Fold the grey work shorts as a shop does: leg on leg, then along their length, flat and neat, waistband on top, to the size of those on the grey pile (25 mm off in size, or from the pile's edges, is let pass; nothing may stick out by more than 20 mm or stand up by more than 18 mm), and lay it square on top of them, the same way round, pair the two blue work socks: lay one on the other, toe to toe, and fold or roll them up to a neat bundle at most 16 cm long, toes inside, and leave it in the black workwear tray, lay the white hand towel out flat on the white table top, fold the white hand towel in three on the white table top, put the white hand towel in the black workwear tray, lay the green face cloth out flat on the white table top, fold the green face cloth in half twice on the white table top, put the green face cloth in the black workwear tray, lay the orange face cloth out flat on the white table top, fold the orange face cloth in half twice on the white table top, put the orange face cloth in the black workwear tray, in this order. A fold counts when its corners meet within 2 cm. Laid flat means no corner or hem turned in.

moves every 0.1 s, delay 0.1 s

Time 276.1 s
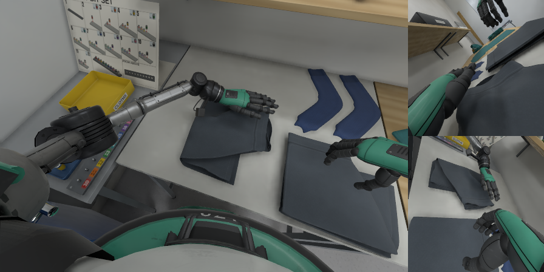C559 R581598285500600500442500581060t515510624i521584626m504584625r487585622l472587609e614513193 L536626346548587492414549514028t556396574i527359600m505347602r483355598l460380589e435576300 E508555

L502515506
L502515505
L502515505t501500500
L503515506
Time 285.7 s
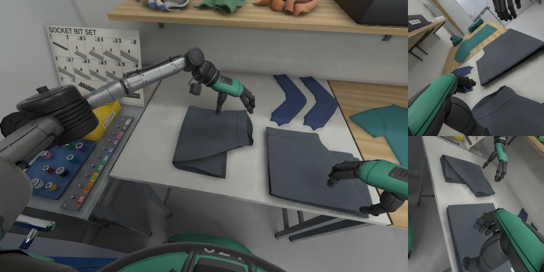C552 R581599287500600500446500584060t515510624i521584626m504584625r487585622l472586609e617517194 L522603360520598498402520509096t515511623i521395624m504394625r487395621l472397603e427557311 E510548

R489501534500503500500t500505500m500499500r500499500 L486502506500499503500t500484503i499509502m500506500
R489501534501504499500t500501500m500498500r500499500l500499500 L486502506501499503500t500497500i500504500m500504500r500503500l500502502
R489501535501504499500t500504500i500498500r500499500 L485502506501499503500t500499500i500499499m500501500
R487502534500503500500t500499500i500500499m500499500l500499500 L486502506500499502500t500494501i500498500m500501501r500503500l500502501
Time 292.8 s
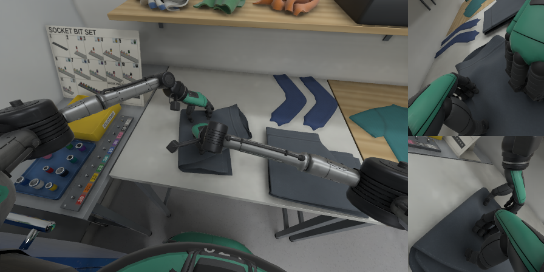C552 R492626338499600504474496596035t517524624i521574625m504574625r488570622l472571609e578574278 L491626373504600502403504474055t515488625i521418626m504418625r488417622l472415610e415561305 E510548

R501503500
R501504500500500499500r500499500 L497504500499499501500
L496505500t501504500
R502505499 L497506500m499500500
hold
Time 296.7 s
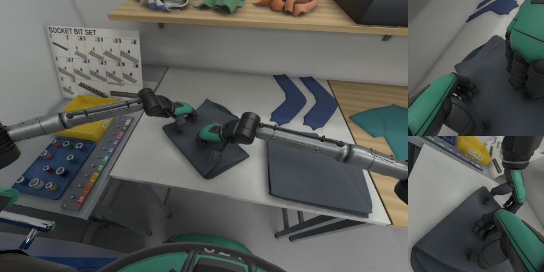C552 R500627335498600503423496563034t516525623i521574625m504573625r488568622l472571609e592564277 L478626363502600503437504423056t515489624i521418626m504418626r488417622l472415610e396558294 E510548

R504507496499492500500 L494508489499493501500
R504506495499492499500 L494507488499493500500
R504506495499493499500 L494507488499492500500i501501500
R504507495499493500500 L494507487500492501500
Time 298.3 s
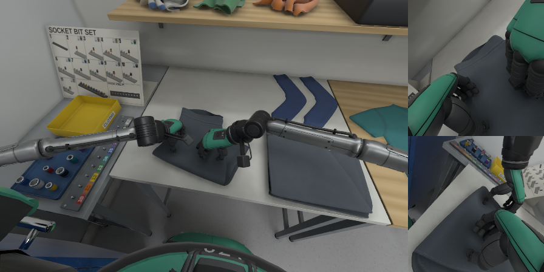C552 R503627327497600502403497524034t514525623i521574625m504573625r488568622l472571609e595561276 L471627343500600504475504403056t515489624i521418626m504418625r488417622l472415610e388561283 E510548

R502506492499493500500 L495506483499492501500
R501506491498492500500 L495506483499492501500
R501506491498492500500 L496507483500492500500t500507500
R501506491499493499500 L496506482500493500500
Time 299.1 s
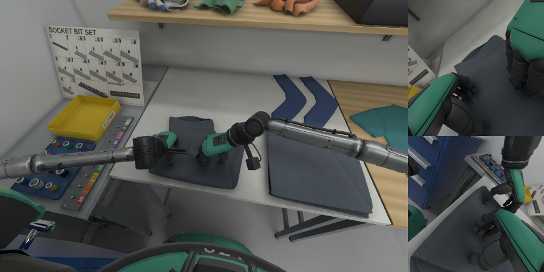C552 R503627321497600501400497503035t513523624i521574625m504573625r488568622l472571609e595561276 L468627330499600504497504400056t516489624i521418625m504418625r488417622l472415610e386563279 E510548

R500506489499494500500 L496506482500495500500
R499505487 L496506483499497501500t499507500m501498500
R499506485 L497506485
R498506484 L497506485
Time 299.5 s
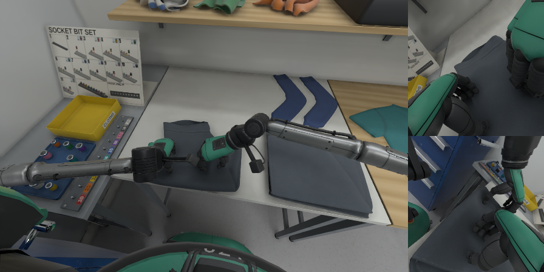C552 R502627317497600501400497495036t513522624i521574625m504573625r488568622l472571609e596562275 L467627323499600504505504400056t516489624i521418626m504418625r488417622l472415610e386564277 E510548

R498505484 L496506485m500499501
R498505484 L496506484
R498505484 L496506484
R499505484 L496506484
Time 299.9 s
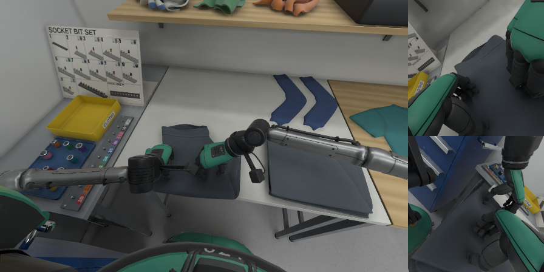C552 R501627311497600501400497495036t513522624i521573625m504573625r488568622l472571609e597562274 L466627317499600504505504400056t515489624i521418626m505417625r488417622l472415610e384564275 E510548

R499505487 L497506487i499500499m499499500
Lt499507500
L498505497
L498505499t499505500
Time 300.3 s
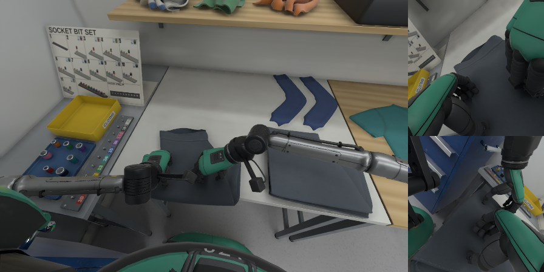C552 R501627307497600501400497495036t513522624i521573625m504573625r488568622l472571609e599562272 L465627313499600504505504400057t515490624i521418625m504418625r488417622l472415610e383563274 E510548

Lt500502500i500501501m500499501r500502500l500501500
Lt500494500i500503500m500501500r500506500l500506500
Lt501489499i500505500m500502500
Lt501486499i500507500m500503500
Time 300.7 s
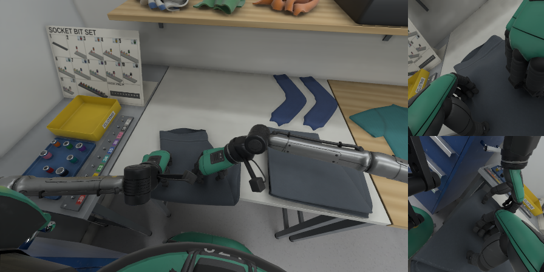C552 R501627307497600501400497495036t513522624i521573625m504573625r488568622l472571609e599562272 L465627313499600504505504400057t515490624i521418625m504418625r488420622l472419610e383563274 E510548

Lt501489499m500503500r500503500l500502500
Lt500493500m500503500r500503500l500503500
Lt500496500m500503500r500504500l500504500
Lt500497500
Lt500498500i500503500r500503500
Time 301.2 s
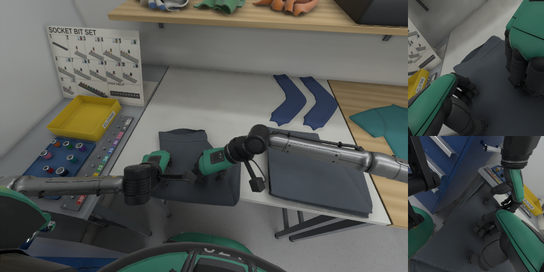C552 R501627307497600501400497495036t513522624i521573625m504573625r488568622l472571609e599562272 L465627313499600503505503400048t515485624i521422625m504421625r488426622l472425610e383563274 E510548

Li500502500l500501500
R500505497 L498505500500501500500t500499501
R500505496499502500500 L498505500500502500500
R500506494499503500500 L498505499499503500500t500498500
R500506494499503500500 L499505499499503500500
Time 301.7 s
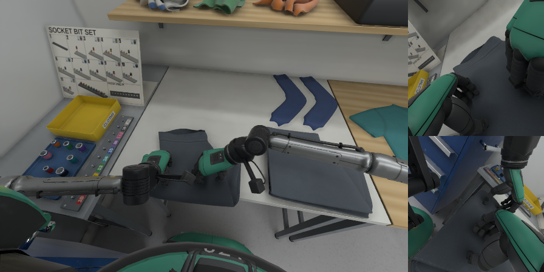C552 R501627306497600501400497497036t513522624i521573625m504573625r488568622l472571609e599562272 L465627313499600503503504400049t516486625i520422626m504422625r488428622l472426610e383563273 E510548

R500505493499503499500 L499505500500503500500l500501500
R500505493499504499500 L499505500500504500500t499499500
R499505494499503500500
R500505496499502500500 L498504500500502501500
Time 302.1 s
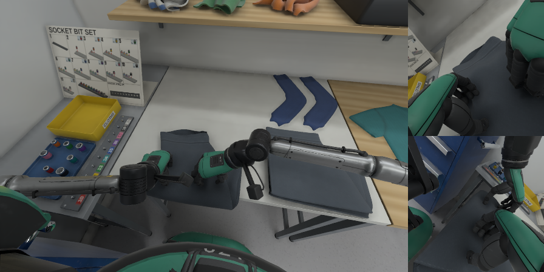C552 R500627304498600501400498502036t512522624i521573625m504573625r488568622l472571609e600562271 L465627313500600503498503400049t516486624i520423625m504423625r488428622l472426610e382561273 E510548

R500506497499501500500
L499505500500501500500
hold
hold
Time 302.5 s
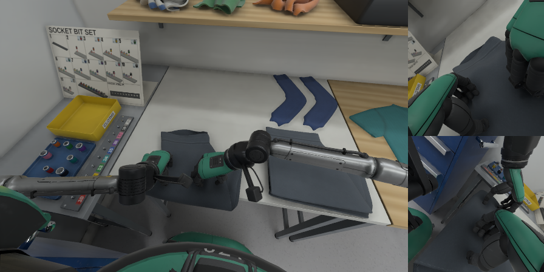C552 R500627304497600501400497504036t512522624i521573625m504572625r488568622l472571609e600562271 L465627313499600504496504400049t516487624i520423625m504423625r488428622l472426610e382561272 E510548

R501496499 L499495504497500500500
R503487500499501500500 L499487508496500500500t499499500i501500500m500499501r500498500l500498500
R506483505499506502500t502498501i500501501m500501501r500502500l500502500 L498484513497501500500t499502500i501496500m500496501r500492500l500491500
R510483507500511502500t500497500i500502500m500502500r500506500l500505500 L496484516499503500500t500501500i500496500m500497501r500491500
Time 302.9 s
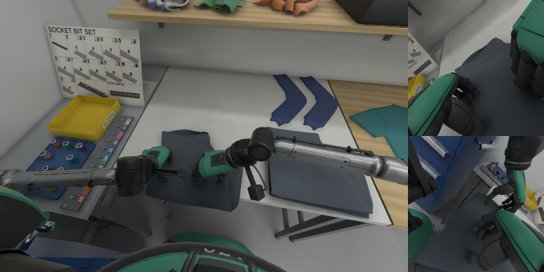C552 R501623304497600500400497505036t515522624i521573625m504573625r488568622l472571609e601561270 L465624314500600500496500400048t515486624i521423625m504422625r488427622l472425610e381559273 E510548

R512484508500513502500t500494500i500504500m500505500r500510500l500510500 L496485517500504500500t500505500i500494500m500494500r500490500l501490500
R512484509500513503500t500498500i500501500m500502500r500506500l500506500 L496485517500504500500t500501500i500498500m500498500r500496500l501497499
R512485509500513503500t500495500i500504500m500505500r500506500l500506500 L496486517500504500500t500503500i500496500m500496500r500496500l500496499
R512486509500514502500t500498500i500502500m500502500 L496487517501504500500t500502500i500498500
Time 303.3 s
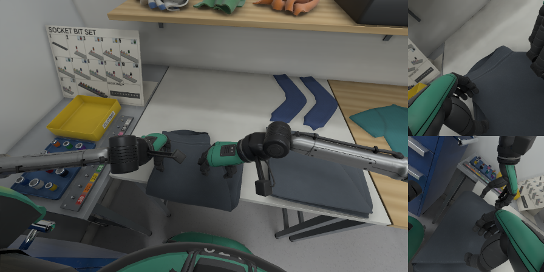C552 R506616308493600501403493525044t515517624i521576625m504576625r488576622l472579609e606559266 L463617322499600499491499400056t515489624i521418625m504417626r488417622l473416609e380554274 E510548

R513489508500514502500t500497500i500503500m500503500r500504500l500503500 L496489514
R514492509501514502500r500502500 L496491511502502499500
R515494509502514502500t500498500i500502500m500502500r500502500l501502500 L496492509502502499500
R514493508502513501500t500498500i500502500m500502500 L495492509502501500500
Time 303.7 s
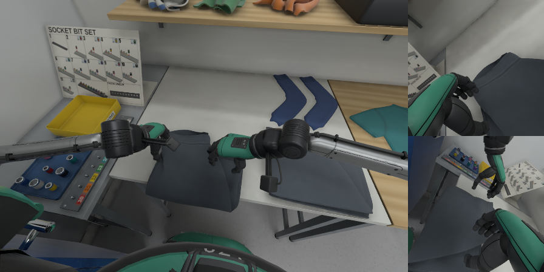C552 R512612312490599504411490544050t515515624i521579625m504579625r488580622l472582609e611557260 L462612328500600501486501401060t515491624i521416625m504415626r488415622l472413609e378551273 E510548

R514493508501513501500 L496492510503501500500
R514494509501514502500t500498500m500502500r500501500l500501500 L496492510503501499500
R515494509501514502500i500501500m500501500r500501500 L496492510502501499500
R514494508502513501500m500501500r500502500l500501500 L496492509502501500500
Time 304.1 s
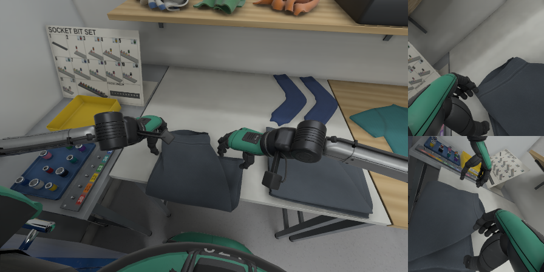C552 R518609315489599508422486562054t515513624i521581625m504581625r488581622l473584609e614556254 L460609332501600505485505401060t515491624i521416625m504415626r488415622l472413609e377548272 E510548

R514494509502514501500i500501500 L496492509502502500500
R513494508501513501500r500501500 L496493509502502500500
R508496505500508501500 L497496506
R503498502 L499499502501500500500
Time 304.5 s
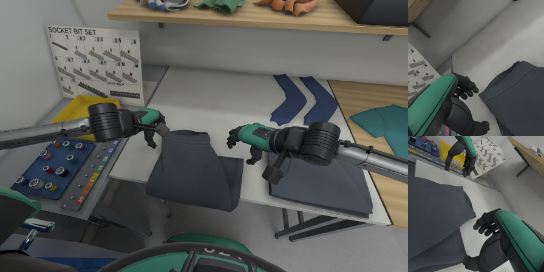C552 R524606319489599512436484575055t515512624i521582625m504582625r488583622l473585609e617556250 L458606336501600508483508402060t515491624i521416625m504415626r488415622l472413609e376546272 E510548

hold
L500500499
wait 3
R500500499 L501500499
hold
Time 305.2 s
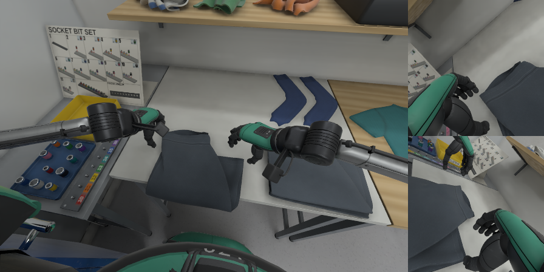C552 R524606319489599512437483576055t515512624i521582625m504582625r488583622l473585609e617555249 L458606336501600508483508402060t515491624i521416625m504415626r488415622l472413609e376546271 E510548

hold
hold
E507498
E528492
E558484
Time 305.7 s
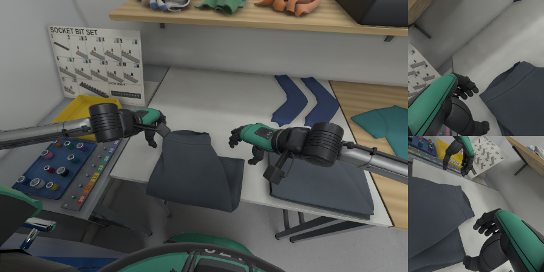C552 R526606319489599512438483576055t515512624i521582625m504582625r488583622l473585609e617555247 L460606336501600508481508402060t515491624i521416625m504415626r488415622l472413609e377546273 E511548

E592476
E620468
E639463
E647461
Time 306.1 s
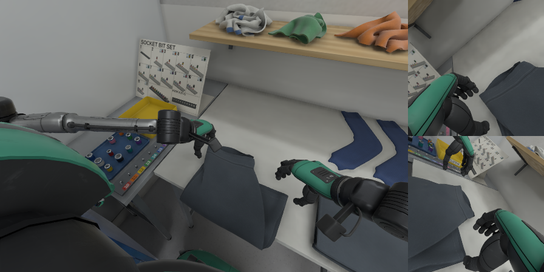C545 R556608300494599516472484595055t515512624i521582625m504582625r488583622l473585609e613557199 L502607342504600507445508417060t515491624i521416625m504415626r488415622l472413609e401548315 E534542

E643462
E627467
E601474
E566483
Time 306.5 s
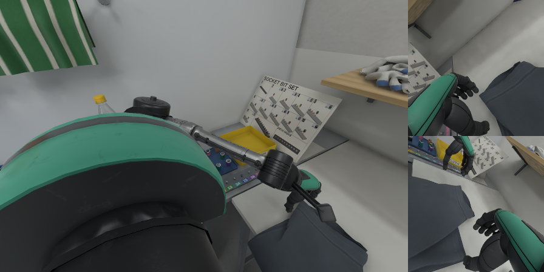C534 R583611254504599516530483594055t515512624i521582625m504582625r488583622l473585609e573561138 L563611319507600503408508463060t515491624i521416625m504415626r488415622l472413609e464551354 E568533

hold
hold
hold
hold
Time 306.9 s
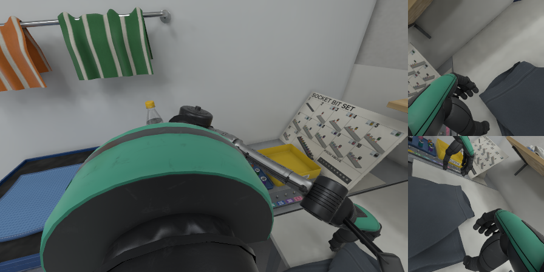C530 R586612239507599515546484587055t515512624i521582625m504582625r488583622l473585609e556562126 L576612306508600502403508479060t515491624i521416625m504415626r488415622l472413609e485552357 E578530

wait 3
E491503
E469511
E437522
E403533
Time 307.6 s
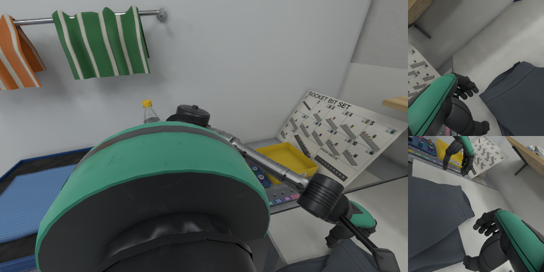C531 R585612242506599515542483589055t515512624i521582625m504582625r488583622l473585609e560561129 L573612309508600502404508475060t515491624i521416625m504415626r488415622l472413609e481552357 E576531

E377543
E360549
E357550
E367546
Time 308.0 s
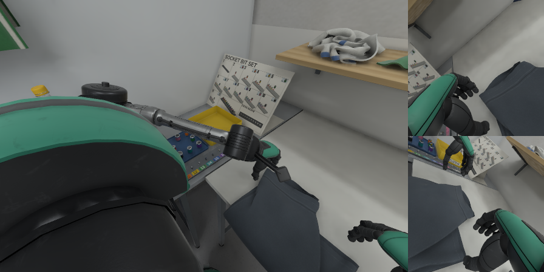C543 R571608283499599516497483599055t515512624i521582625m504582625r488583622l473585609e600558170 L530608337506600506426508434060t515491624i521416625m504415626r488415622l472413609e425548337 E548540

E389539
E421528
hold
hold
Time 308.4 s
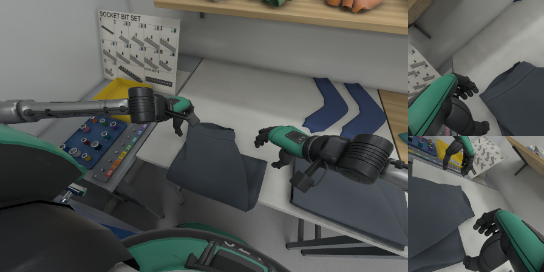C555 R537605315491599514449484584055t515512624i521582625m504582625r488583622l473585609e618555231 L475605341502600508468508406060t515491624i521416625m504415626r488415622l472413609e384545290 E519551

hold
hold
hold
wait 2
B499498500
